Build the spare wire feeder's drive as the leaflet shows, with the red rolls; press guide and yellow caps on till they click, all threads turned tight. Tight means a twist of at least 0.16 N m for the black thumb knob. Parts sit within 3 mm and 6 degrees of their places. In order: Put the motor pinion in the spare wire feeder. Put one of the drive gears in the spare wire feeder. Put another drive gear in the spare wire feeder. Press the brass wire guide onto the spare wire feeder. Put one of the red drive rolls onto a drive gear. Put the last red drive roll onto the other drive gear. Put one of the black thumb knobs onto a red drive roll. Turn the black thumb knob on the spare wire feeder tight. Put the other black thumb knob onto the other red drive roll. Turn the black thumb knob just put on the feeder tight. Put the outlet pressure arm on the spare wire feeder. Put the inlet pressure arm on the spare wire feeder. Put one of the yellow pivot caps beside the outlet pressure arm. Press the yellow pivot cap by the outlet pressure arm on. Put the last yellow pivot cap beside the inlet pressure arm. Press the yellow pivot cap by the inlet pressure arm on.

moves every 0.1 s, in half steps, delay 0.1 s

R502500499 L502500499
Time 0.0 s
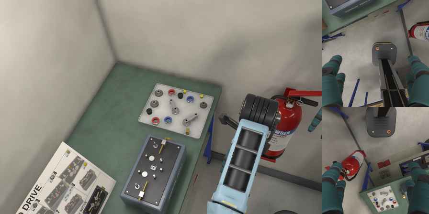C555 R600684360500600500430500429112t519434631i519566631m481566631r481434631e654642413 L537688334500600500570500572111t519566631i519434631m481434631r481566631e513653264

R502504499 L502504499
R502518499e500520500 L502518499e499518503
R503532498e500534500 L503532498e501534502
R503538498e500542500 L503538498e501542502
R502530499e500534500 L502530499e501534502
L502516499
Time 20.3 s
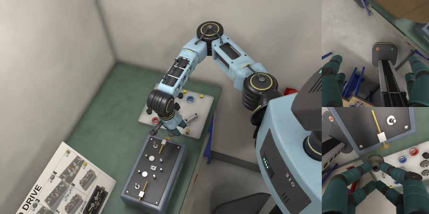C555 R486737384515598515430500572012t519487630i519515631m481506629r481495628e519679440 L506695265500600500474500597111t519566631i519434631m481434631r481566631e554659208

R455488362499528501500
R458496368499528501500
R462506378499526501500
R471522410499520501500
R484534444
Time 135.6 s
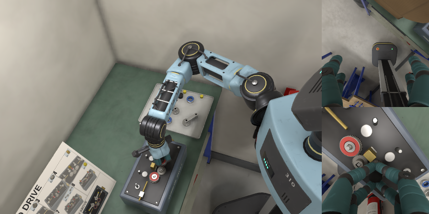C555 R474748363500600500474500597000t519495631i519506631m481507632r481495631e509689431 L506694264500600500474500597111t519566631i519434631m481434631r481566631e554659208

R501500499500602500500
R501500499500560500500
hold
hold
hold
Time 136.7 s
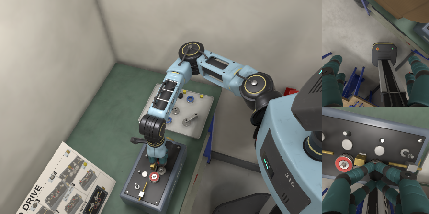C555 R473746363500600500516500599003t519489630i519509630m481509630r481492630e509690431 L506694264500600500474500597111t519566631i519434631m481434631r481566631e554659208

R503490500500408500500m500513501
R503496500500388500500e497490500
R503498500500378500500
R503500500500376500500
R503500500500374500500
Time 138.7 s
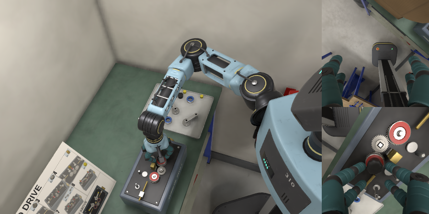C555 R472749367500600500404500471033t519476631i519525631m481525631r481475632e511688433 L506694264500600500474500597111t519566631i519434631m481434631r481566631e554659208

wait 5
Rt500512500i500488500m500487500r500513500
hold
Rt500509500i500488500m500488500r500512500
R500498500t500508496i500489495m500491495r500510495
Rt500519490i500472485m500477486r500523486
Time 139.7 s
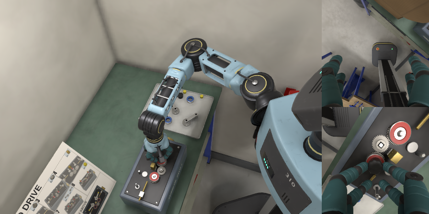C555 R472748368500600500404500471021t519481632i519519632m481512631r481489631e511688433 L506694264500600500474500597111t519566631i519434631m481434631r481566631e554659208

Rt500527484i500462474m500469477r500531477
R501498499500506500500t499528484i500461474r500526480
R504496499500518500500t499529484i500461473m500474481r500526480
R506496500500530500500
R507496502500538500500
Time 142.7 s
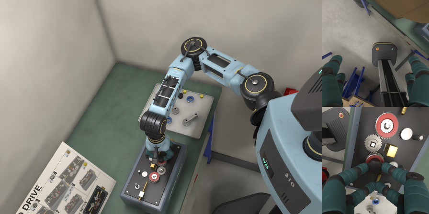C555 R474749368500600501400500508020t518481630i519517631m481506626r481495626e511687433 L506694265500600500474500597111t519566631i519434631m481434631r481566631e554659208

Rt501522489i498468481m500480486r500520486
Rt500508497i499488495m500493496r500507496
R503496500t500499500i500501500m500501500r500499500
R503494500t500497500i500503500m500503500r500497500
R503494500499502501500t500496500i500505500m500504500r500496500
R503494500t501494500i500507500m500512503r500487503
R503494500t501496500i500505500m500514503r500486503
R503494500t500499500m500512503r500487503
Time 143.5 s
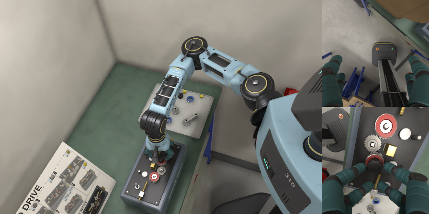C555 R474748368500600500400500509034t519474631i519524631m481516629r481484629e512687434 L506695264500600500474500597111t519566631i519434631m481434631r481566631e554659208

R503490500m500508502r500492502
R503474500500498500500
R504456504500490500500m500503501r500497501
R509446530500466500500
R516448562500440500500
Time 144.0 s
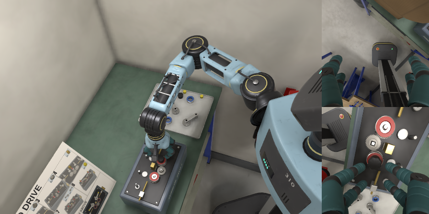C555 R474742369500600500400500504034t518475631i519525631m481524631r481476631e513685435 L506695264500600500474500597111t519566631i519434631m481434631r481566631e554659208

R521464597500420500500
R527482622500410500500
R529496639501406499500
R532504644501406499500
R530510646503406500500
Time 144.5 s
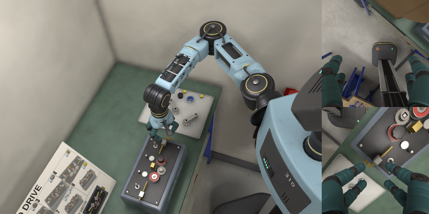C555 R478738388500600499411499454034t518475631i519525631m481524631r481475631e527680444 L506694265500600500474500597111t519566631i519434631m481434631r481566631e554659208

R532516644501406501500
R530524643501406501500
R532536642501406501500e590472507
R531548637503406500500
R529558636503406500500
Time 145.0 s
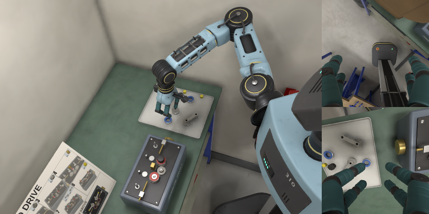C555 R483743416499600499455498411034t518475631i519525631m481524631r481475631e549671449 L506695264500600500474500597111t519566631i519434631m481434631r481566631e554659208

R528564631503406500500
R528568631501406501500
R528570629501406501500
R527572624501406501500
R525576610504410502500
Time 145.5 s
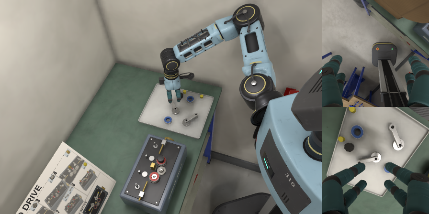C555 R488757445500600498523498403034t518475631i519525631m481524631r481475631e557669449 L506694265500600500474500597111t519566631i519434631m481434631r481566631e554659208

R521578592504418502500e481522503
R514574560504438502500
R509564530501460501500
R505544512
hold
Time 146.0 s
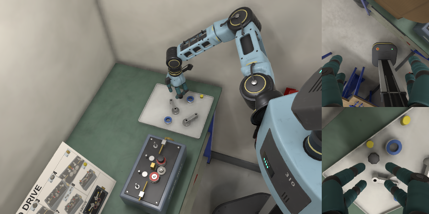C555 R490771457500600499558499419034t518475631i519525631m481524631r481475631e554672449 L506694265500600500474500597111t519566631i519434631m481434631r481566631e554659208

hold
hold
hold
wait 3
R502500496
hold
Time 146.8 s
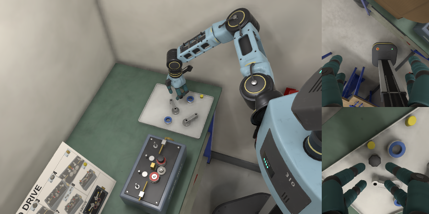C555 R490773457500600499560499420034t518475631i519525631m481524631r481475631e553673449 L506694265500600500474500597111t519566631i519434631m481434631r481566631e554659208

hold
R501500499
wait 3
R501506499503498500500
R501516501
R501526501
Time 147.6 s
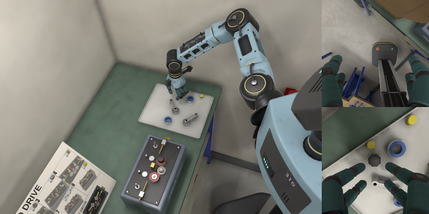C555 R490773457500600499560500420034t518475631i519525631m481524631r481475631e552673449 L506694265500600500474500597111t519566631i519434631m481434631r481566631e554659208

R501530501
R501528499
R503524500
R501516499
R501510499
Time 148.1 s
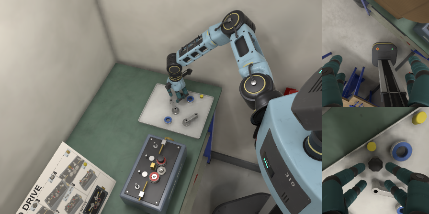C555 R490779457500600500560500420034t518475631i519525631m481524631r481475631e548675449 L506694265500600500474500597111t519566631i519434631m481434631r481566631e554659208

R501506499
hold
hold
hold
hold
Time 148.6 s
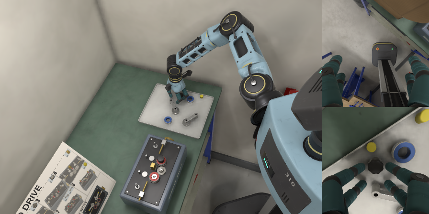C555 R490780457500600500560500420034t518475631i519525631m481524631r481475631e548675449 L506694265500600500474500597111t519566631i519434631m481434631r481566631e554659208

Rt501511500i500489500m500489500r500511500
Rr500512500
Rt500510500i500489500m500489500r500511500
Rt500501499i500496498m500498499r500502499
Rt500505497i500488495m500494496r500506496
Rt500510495i500482492m500489494r500511494
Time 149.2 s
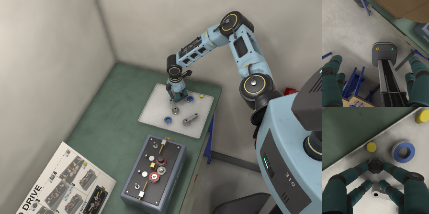C555 R490780457500600500560500420022t519482632i519520632m481514631r481486631e548675449 L506694265500600500474500597111t519566631i519434631m481434631r481566631e554659208

Ri500484493
Rt500513496i500482493m500491497r500509496
Rt500512496r500506498
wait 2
R504474499500498500500
R502448496500494500500
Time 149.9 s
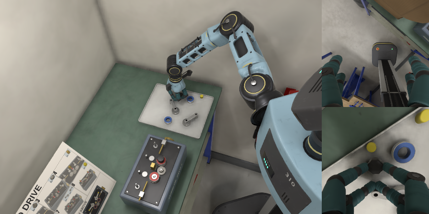C555 R490780457500600500560500420020t519482630i519519631m481506627r481494627e548675449 L506694265500600500474500597111t519566631i519434631m481434631r481566631e554659208

R498424477500482500500
R494412454500468500500
R489414426500458500500
R486420407500452500500
R482430392500450500500
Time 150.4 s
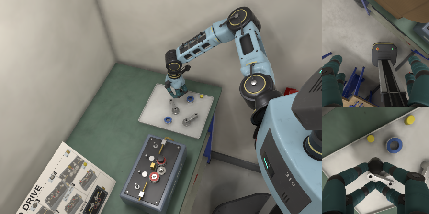C555 R489766450499600501573501431020t519482630i519519631m481506627r481494627e555671449 L506694265500600500474500597111t519566631i519434631m481434631r481566631e554659208

R481434382499448499500e494502500
R481438376499448499500e487508501
R480440375499448499500e477514502
R479440373500450500500
R479440373500450500500
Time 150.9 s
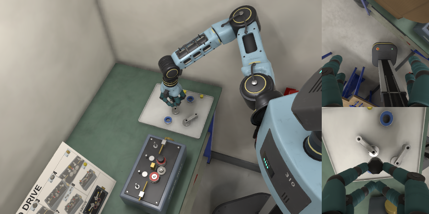C555 R485754428500600501591500460020t519482630i519519631m481506627r481494627e553671449 L506695265500600500474500597111t519566631i519434631m481434631r481566631e554659208

R479442373500450500500
R480444372499450499500
R480452372499450499500
R479460370499450499500
R479470367497448500500
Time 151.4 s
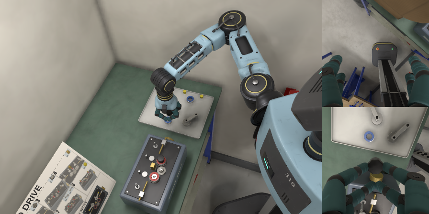C555 R481743403500600501600500492020t519482630i519519631m481506627r481494627e539676447 L506694265500600500474500597111t519566631i519434631m481434631r481566631e554659208

R479478365497448500500
R478486363499450501500
R479490362499450501500
R478492363499450501500e384532427
R478492363500450500500e388526419
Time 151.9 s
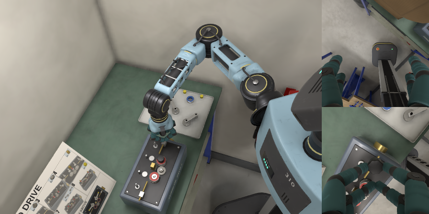C555 R476740377500600501596500526020t519482630i519519631m481506627r481494627e517684438 L506694264500600500474500597111t519566631i519434631m481434631r481566631e554659208

R479494365500450500500
R479496367499450501500
R481500376499452501500
R485508392499456501500
R491522422499468501500
